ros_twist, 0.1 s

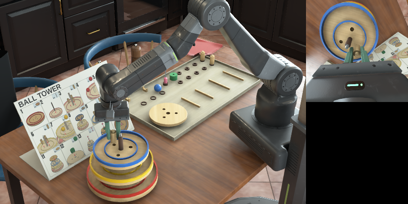R 152 616 176, 0 0 -100, 32 95 0, 21. Base. Camera -1066 1063 1152, 75 -37 -55, -44 -90 -1

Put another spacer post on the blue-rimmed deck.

twist: {linear: {x: 0.005, y: -0.003, z: -0.019}, angular: {x: 0.02, y: 0.04, z: 0.00}}
gripper: {position: 0.000}
cmd_vel: {linear: {x: 0.000, y: 0.000}, angular: {z: 0.00}}
